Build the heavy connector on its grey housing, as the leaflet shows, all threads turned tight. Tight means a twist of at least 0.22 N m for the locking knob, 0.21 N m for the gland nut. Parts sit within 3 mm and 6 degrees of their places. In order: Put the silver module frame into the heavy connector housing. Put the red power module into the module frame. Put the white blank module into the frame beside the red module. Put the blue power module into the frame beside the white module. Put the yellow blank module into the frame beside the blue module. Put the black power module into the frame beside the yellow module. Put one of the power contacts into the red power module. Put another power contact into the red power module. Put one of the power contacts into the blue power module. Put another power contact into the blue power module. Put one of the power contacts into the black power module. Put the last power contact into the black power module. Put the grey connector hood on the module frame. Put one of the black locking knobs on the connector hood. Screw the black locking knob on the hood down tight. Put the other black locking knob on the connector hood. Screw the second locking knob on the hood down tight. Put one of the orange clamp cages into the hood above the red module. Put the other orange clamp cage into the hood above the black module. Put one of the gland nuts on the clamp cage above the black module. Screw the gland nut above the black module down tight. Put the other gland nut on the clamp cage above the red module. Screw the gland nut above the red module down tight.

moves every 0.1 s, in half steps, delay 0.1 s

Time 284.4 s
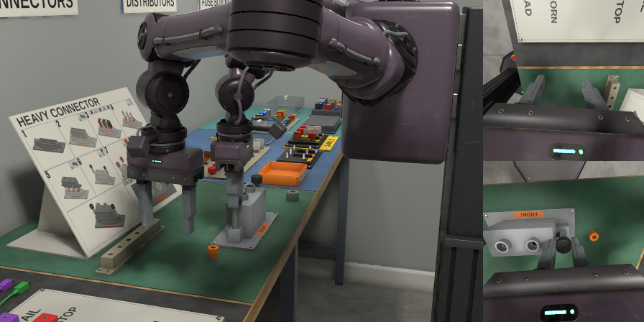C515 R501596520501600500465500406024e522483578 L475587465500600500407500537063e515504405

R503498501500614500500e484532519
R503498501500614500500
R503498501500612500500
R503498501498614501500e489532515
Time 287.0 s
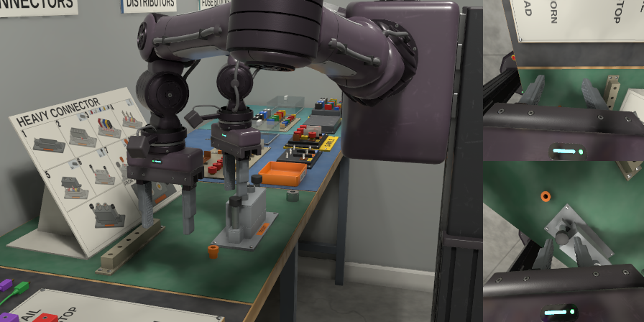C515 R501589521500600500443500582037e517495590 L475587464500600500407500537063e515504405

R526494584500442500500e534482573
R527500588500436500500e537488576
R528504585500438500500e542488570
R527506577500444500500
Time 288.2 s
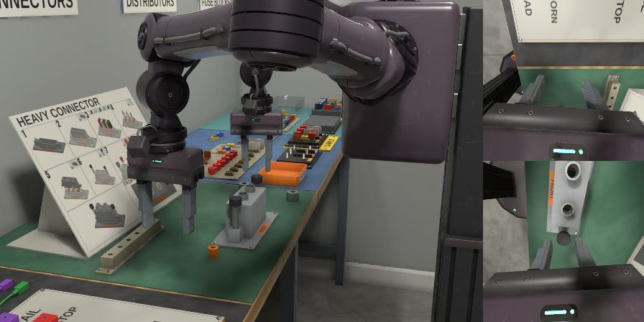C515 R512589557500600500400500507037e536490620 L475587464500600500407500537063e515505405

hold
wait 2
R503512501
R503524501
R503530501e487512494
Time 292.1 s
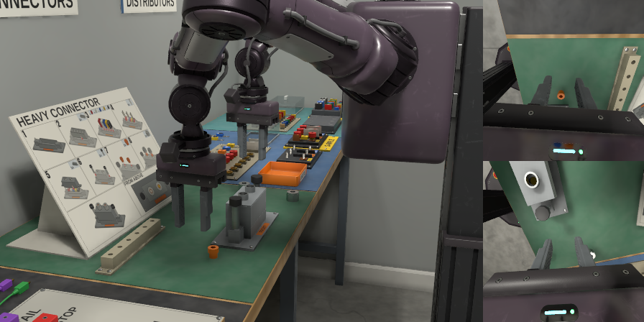C515 R509586575500600500404500527037e550491633 L484597489500600499407500537039e496498425

R493498571500398500500e543500524 L527538558
R492500569500398500500e538502520 L520528546
R492502567501402502500e532504516 L515522535
R492502563503412501500e526502512 L510514522
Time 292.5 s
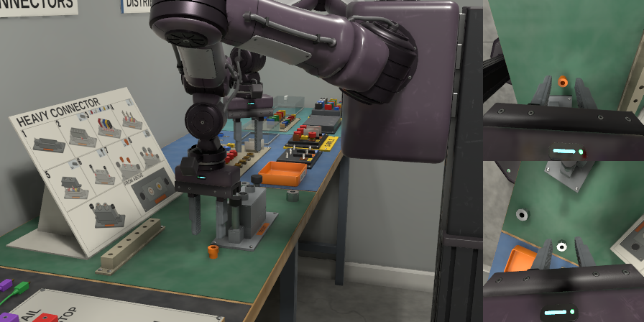C515 R506586591500600499412500452037e560492638 L489605501500600500407500537039e488501437

R493502554503424501500e520500507 L507508512
R496500540500438500500
R496500529500452500500
R498500518501470502500
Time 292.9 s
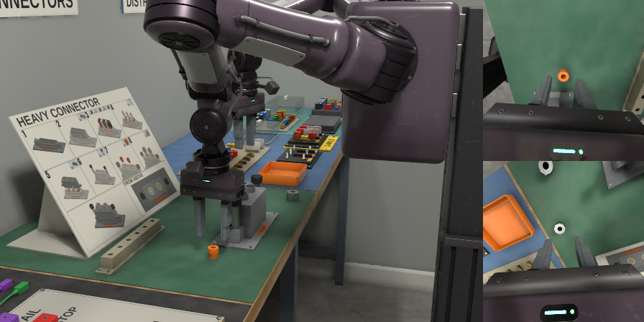C515 R505586601500600500445500416037e563492640 L490607504500600500407500537039e487501439

R500500511503484501500
R501498504502492499500
hold
hold
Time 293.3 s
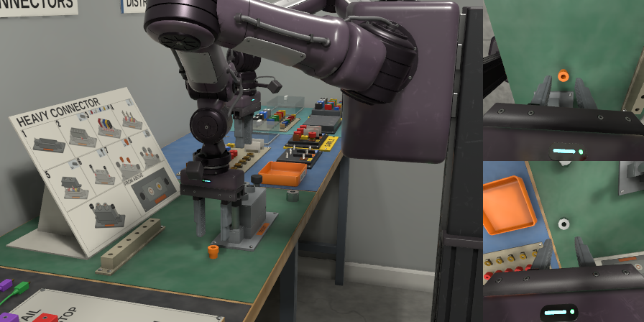C515 R504587604500600500459500409037e564492640 L490606504500600500407500537039e487501439

hold
hold
hold
R501498497
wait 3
L502514499
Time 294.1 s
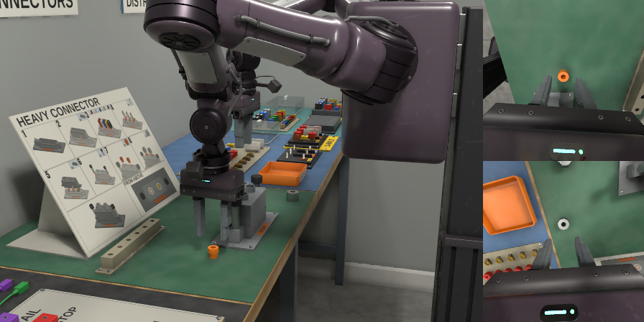C515 R504586604500600500459500409037e564492640 L490606504500600500407500537039e487501439

L502528499
L502530499
L502522499
L502514499
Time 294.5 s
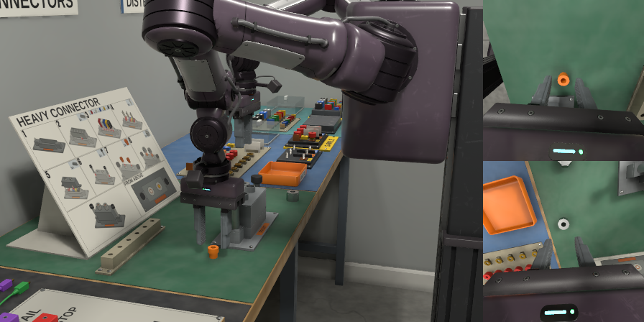C515 R504586604500600500459500409037e564492640 L490611504500600500407500537039e486504440

L502508499e496516501
Le498514494
L501500497
hold
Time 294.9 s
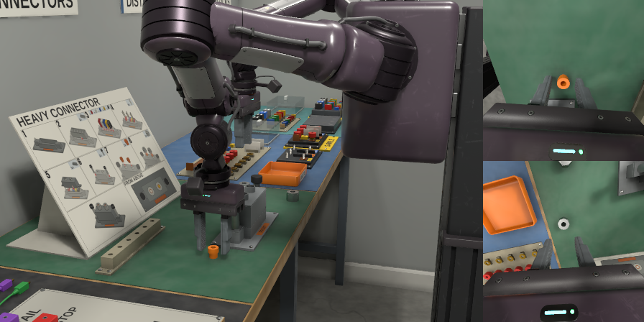C515 R504586604500600500459500409037e564492640 L490614504500600500407500537039e486507440

L502498499500500500461
hold
hold
hold
hold
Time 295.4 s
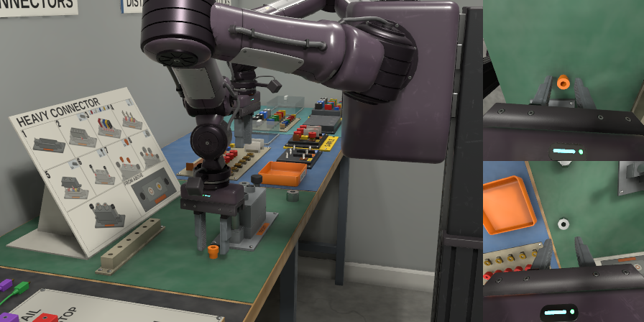C515 R504586604500600500459500409037e564492640 L490613504500600500407500537022e486507440

hold
hold
hold
L498488505499500498500
L495476515499500496500
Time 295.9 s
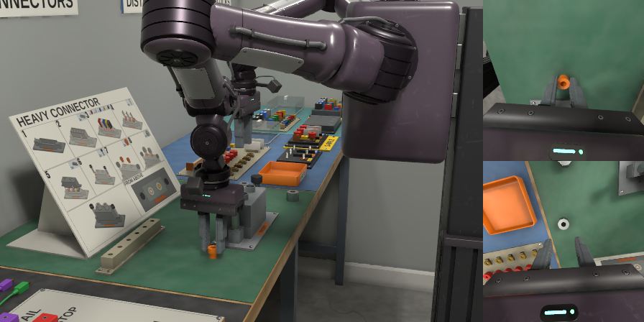C515 R504586604500600500459500409037e564492640 L490613504500600500407500537020e485506441

L492462531498500494500
L492452546496500491500
R502500499 L496440562496500489500
L505430569494500485500
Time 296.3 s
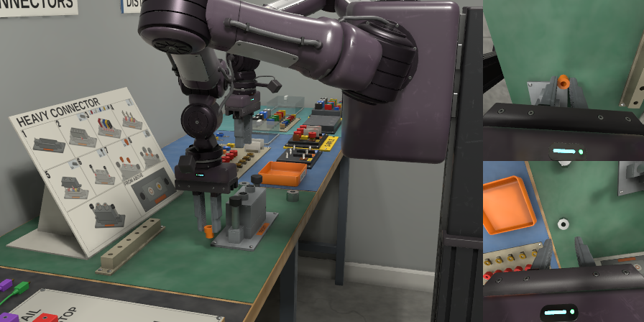C515 R504586604500600500459500409037e564492640 L488602514507600498407507537020e484501449

L524426568494498483500
L541430563494498483500e506458571
L553446550494500485500e511456562
L557462536496500489500e510474548
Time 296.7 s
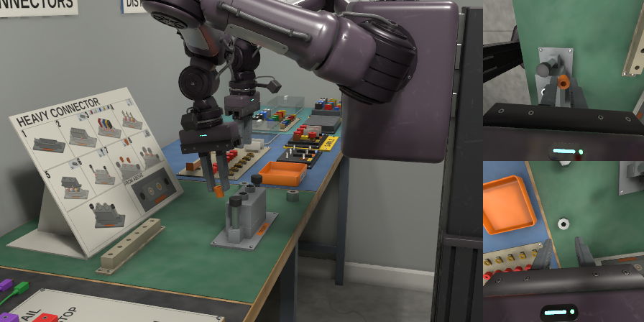C515 R504587604500600500459500409037e564492640 L494589527518598493408519536020e484495460

L550488524496498491500e500498534
L539508513497500493500
L521516505500500496500
L508514499
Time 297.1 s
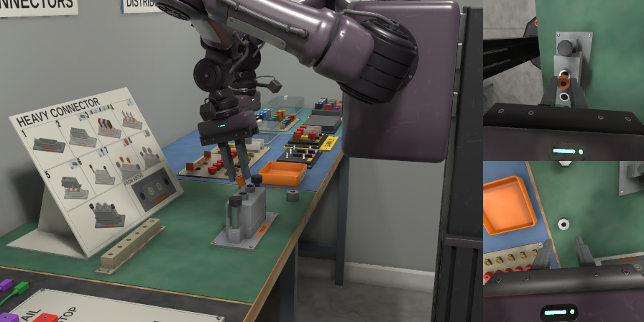C515 R504587604500600500459500409037e564492640 L504587532524597490410526535020e485493468

hold
hold
hold
hold
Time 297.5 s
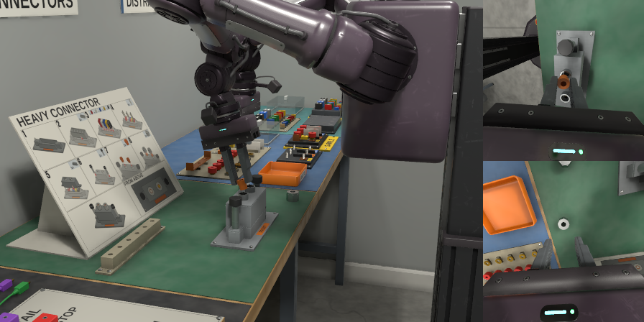C515 R504587604500600500459500409037e564492640 L504589532524597491410526535020e484494469

hold
hold
hold
L500500496
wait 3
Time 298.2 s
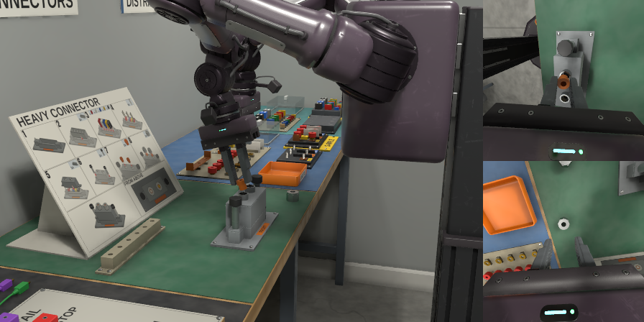C515 R504587604500600500459500409037e564492640 L504589532524597491410526535020e484494468

L501504497
L501508497
L501510497
L501508497
L499506498
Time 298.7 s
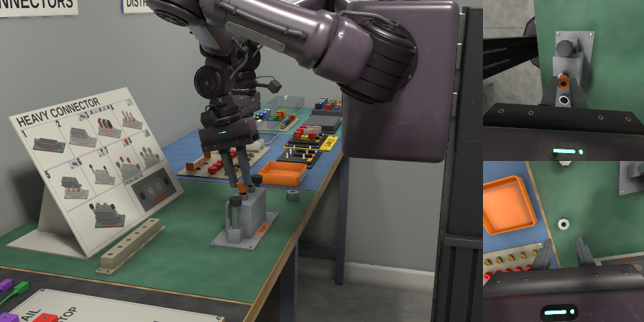C515 R504587604500600500459500409037e564492640 L504590532524597491410526535020e484495469

L499502498501500502500
L500502500502500506500
L502502499504500511500
R501498497 L501502497507500519500
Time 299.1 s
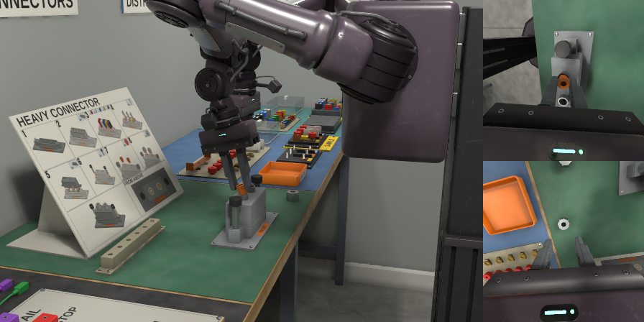C515 R504587604500600500459500409037e564492640 L504591532523597491409524535020e484495469

L503502497509500524500
L503504497510500526500
L503504497510500522500
L504500499507500512500
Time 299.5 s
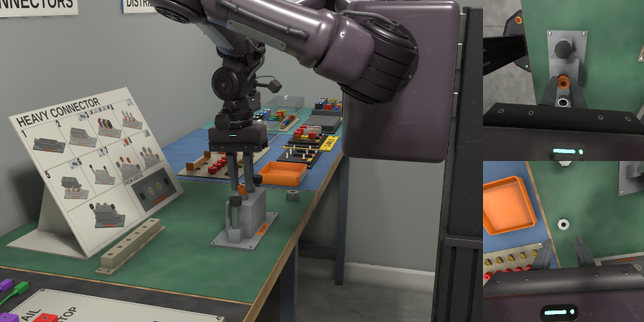C515 R504586604500600500459500409037e564492640 L504592532506600497407506536020e485493467

hold
hold
L501502497
L501504497
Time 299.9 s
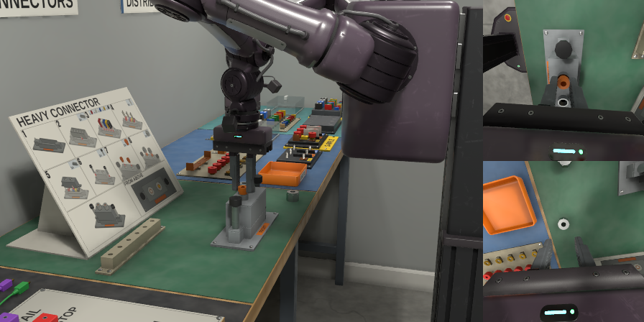C515 R504587604500600500459500409037e564492640 L504593532500600500407500536020e485493467

L503506497
L503506497
L501504497
hold
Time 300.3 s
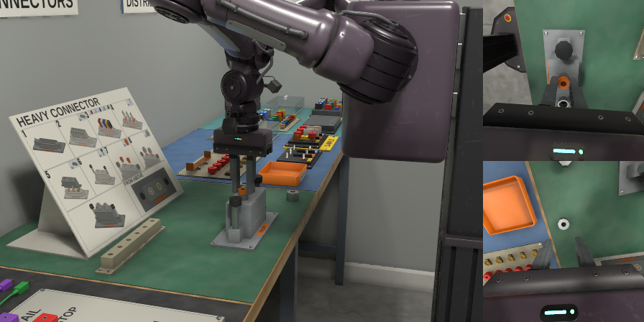C515 R504587604500600500459500409037e564492640 L504594532500600500407500536020e484494467

hold
L501502497498500501511
hold
hold
hold
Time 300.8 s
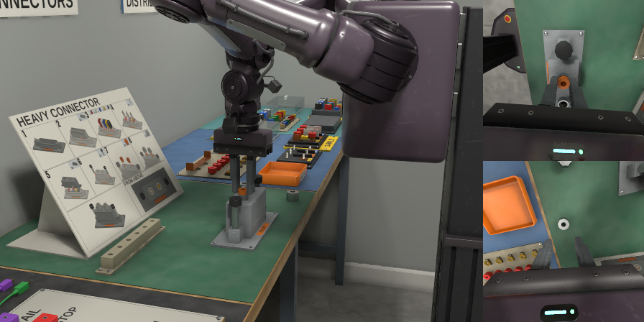C515 R504587604500600500459500409037e564492640 L504594532500600500407500536020e485493468

hold
hold
hold
hold
hold
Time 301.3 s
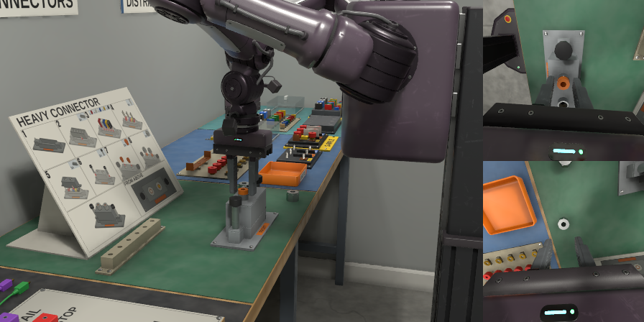C515 R504587604500600500459500409037e564492640 L504594532500600499407500536031e484494468

R494494500500510500500 L501482497
R484490502499522498500 L500466494
R472494506497534497500 L489462472
R460504509496546495500 L475466445
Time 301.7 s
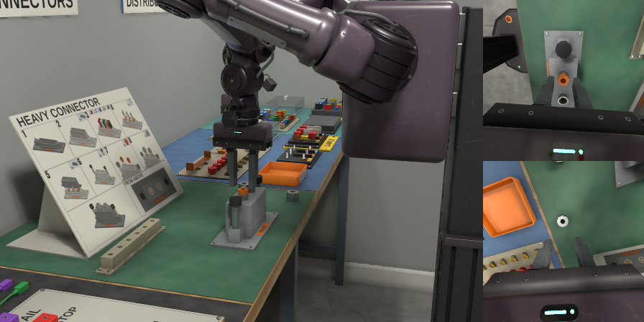C515 R501585605501600499445500416037e562492639 L503589530500600499407500536031e486491464

R449514511495558493500 L462478423e516488408
R440518512493568494500 L453490405
R439522513494572496500e454520486 L449496400500500500500
R437524515492572497500e456522485 L452500403
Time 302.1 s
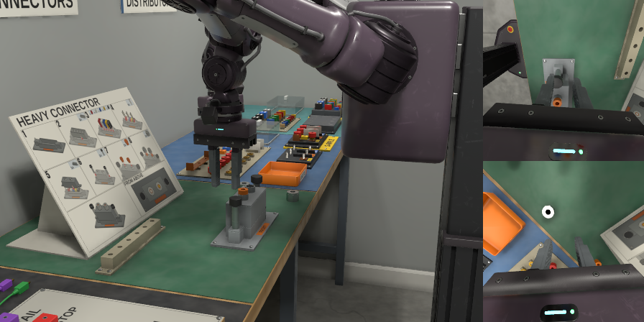C515 R489589608504600493415500447037e554495637 L494585513500600500407500536031e489490447

R437526515491570499500 L458502413
R435526516491570499500 L464502424
R434528519492570501500 L471502440
R432532519494564500500 L478504455
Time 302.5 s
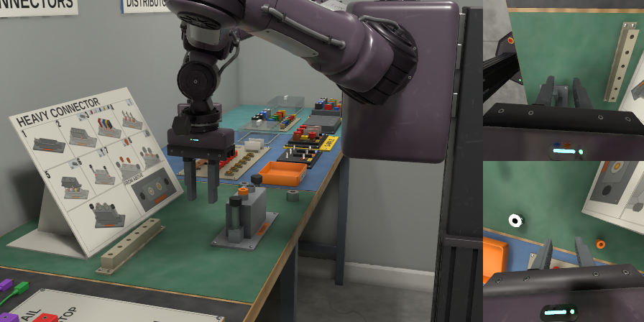C515 R475595612501599485400500498037e546501635 L485586495500600500407500536031e497494427

R431534520496538501500 L485502472
R431532520499512503500 L492500484
R442528516
R457522512
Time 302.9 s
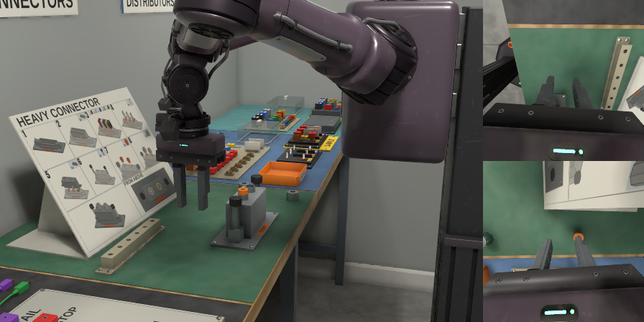C515 R458603616497598483402500522037e533510626 L482587490500600500407500536031e500497421

R473512508
R488504507
R497502503
L502498499
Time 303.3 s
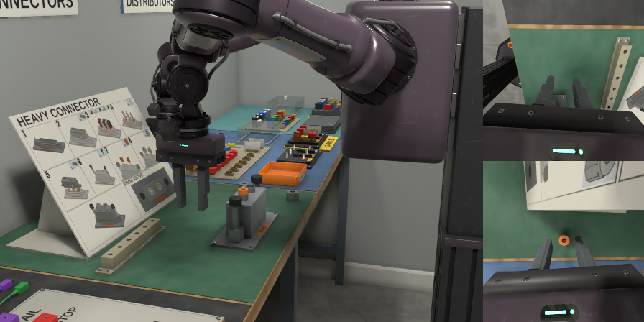C515 R453605618496598483402500522037e529512623 L482587490500600500407500536031e500497421

hold
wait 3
L504498500
L505498502
hold
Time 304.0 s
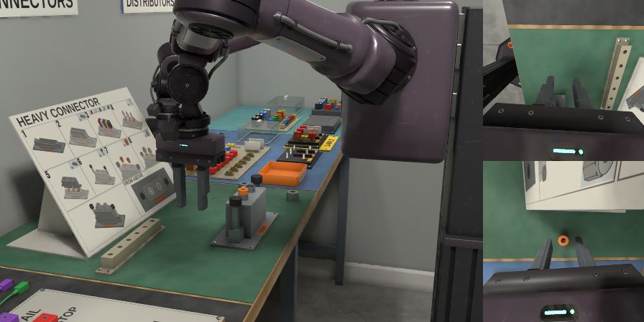C515 R453606618496598483402500522037e529512622 L482587490500600500407500536031e500497421

hold
hold
R504512500
R505526502
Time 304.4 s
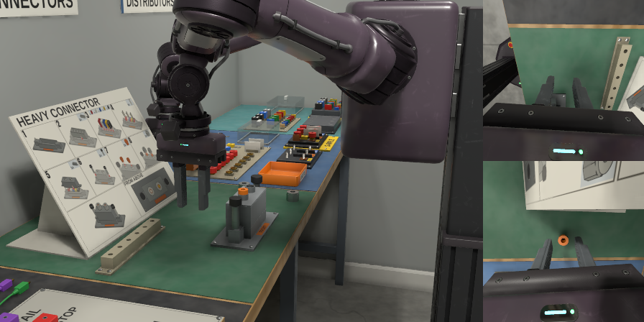C515 R453607618496598483402500522037e529513622 L483587490500600500407500536031e500497421

R505530502
R504528500
R502518499
R504508499
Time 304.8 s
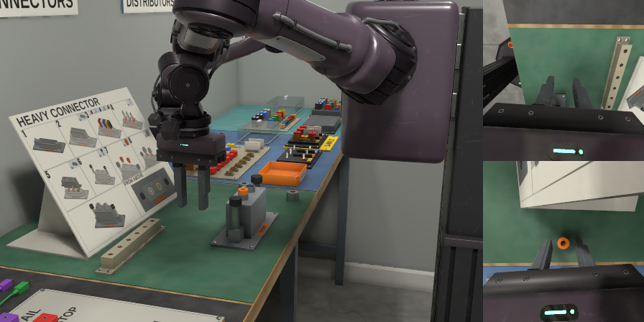C515 R453612618496598483402500522037e528516622 L482587490500600500407500536031e500497421

R504502499
hold
hold
R504498499500502500463
hold
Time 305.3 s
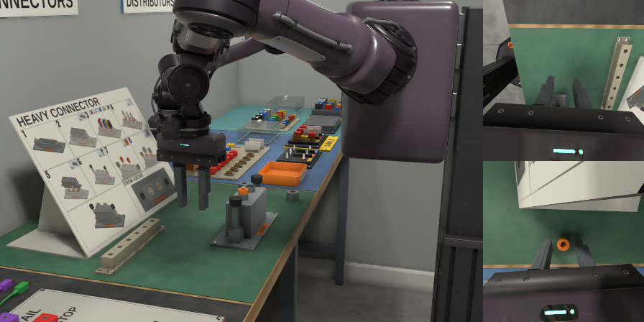C515 R453613618496598483402500522037e528517622 L483587490500600500407500536031e500497421

R504498500500500500500
hold
hold
R502498499
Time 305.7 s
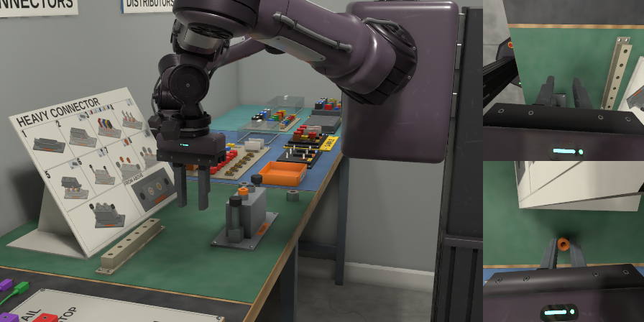C515 R454613618496598483403500522019e528517622 L482587490500600500407500536031e500497421

hold
hold
hold
R511484496
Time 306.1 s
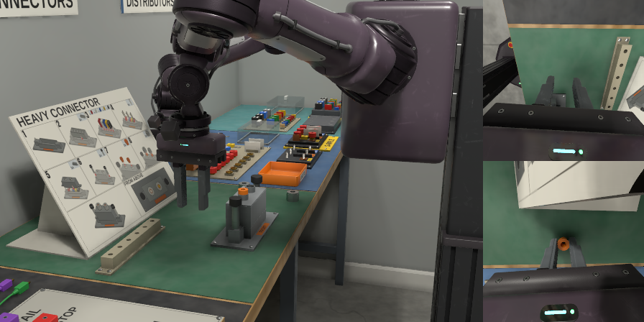C515 R453613618496598483403500522018e528517622 L482587490500600500407500536031e500497421

R523470493499500498500e511478511
R544464487e526468522
R566464477499500496500
R585460463497500493500
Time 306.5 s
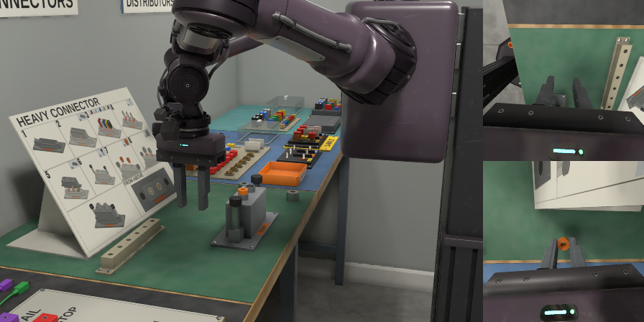C515 R460607616497599483403501522018e532512626 L482587490500600500407500536031e500497421

R595456453498500490500
R596460444498500490500
R593460436496500491500e546478525
R588460428496500491500
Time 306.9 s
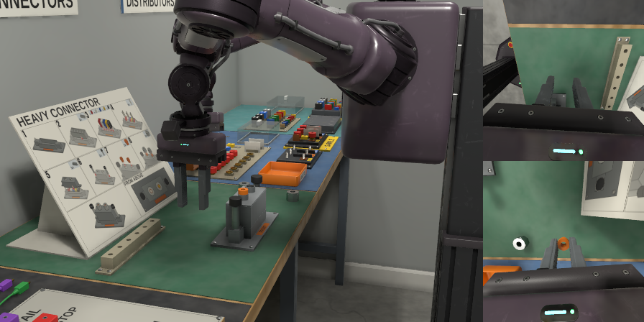C515 R480598605503598482403507523018e545506636 L483586490500600500407500536031e500497421

R583462419498500490500
R573466412498500490500
R564468405498500488500
R553470398496500489500
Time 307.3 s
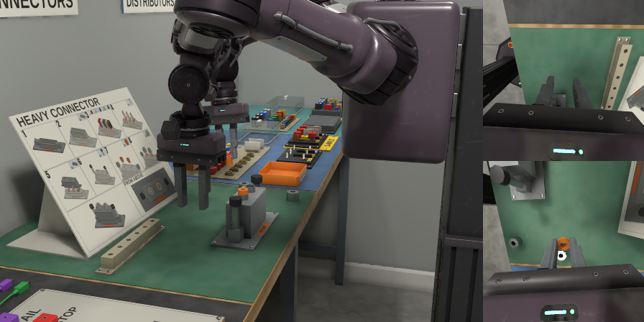C515 R497591587509598481404513523018e552503639 L483587490500600500407500536031e500497421

R545474393496500491500e461486472
R536478388496500491500
R526482387496500491500
R516492397497500493500
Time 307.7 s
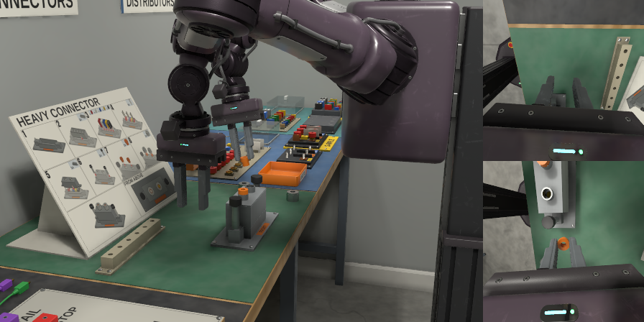C515 R506585564516596479405521522018e545501634 L483587490500600500407500536031e500497421

R510500413498500494500
R505508434498500494500
R504516454e466508468
R503516475e482504481
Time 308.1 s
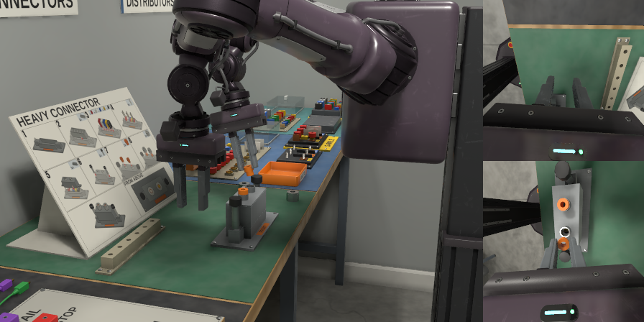C515 R507586546521595478406526522018e533502624 L482587490500600500407500536031e500497421

R502512493
R502506499
hold
hold
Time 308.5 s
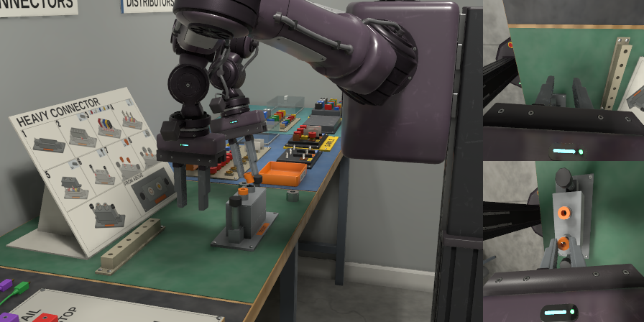C515 R507589544521595478406526522018e530503621 L483587490500600500407500536031e500497421

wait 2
R501500504
hold
R503498503
hold
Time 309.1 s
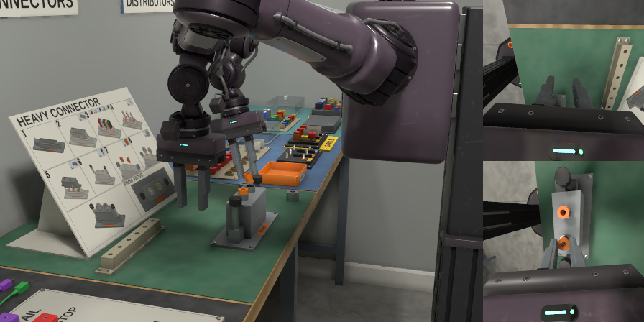C515 R507589544521595478406526522018e530503622 L482587490500600500407500536031e500497421

hold
hold
R503504501
R503510501498500501500
R503510501
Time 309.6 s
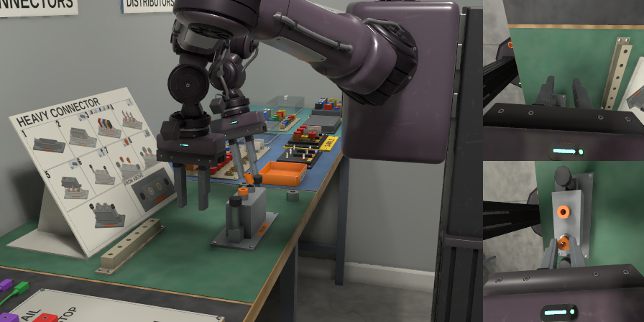C515 R507589544521595478406526522018e530503622 L482587490500600500407500536031e500497421

R503508501
R501506502
hold
R500502500502500506500
